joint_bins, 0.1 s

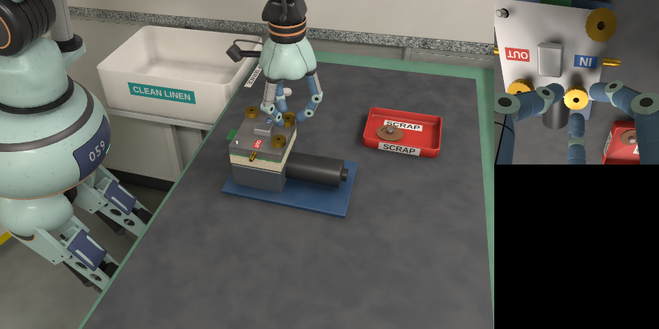R joints 2 24 99 1 48 -62, 489 -16 144, 1 0 -100, 50 87 1, 31, tips 0 -23 147, 21 12 147, -20 12 146. Torso joints 258. Base. Camera 595 -674 603, -21 73 -66, 97 23 -6

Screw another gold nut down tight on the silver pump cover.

128 128 128 127 128 87 55 128 128 128 128 128 128 128 128 128 128 128 128 128
